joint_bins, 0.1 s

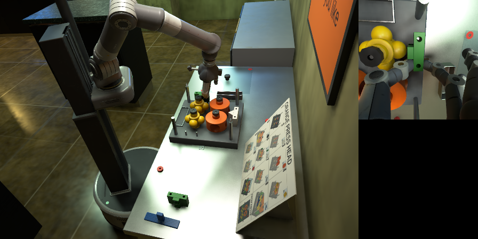R joints 58 41 53 107 -49 67 -73, 533 -122 108, -10 12 -99, 45 89 6, 13, tips 0 -19 175, 30 95 176, 0 17 177, -30 102 174. Torso joints 730. Base. Camera 294 -1213 863, 5 77 -63, 97 -18 -14

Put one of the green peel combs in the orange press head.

127 130 127 128 127 126 129 0 128 128 128 128 128 128 128 128 128 128 128 128 128 128 128 128
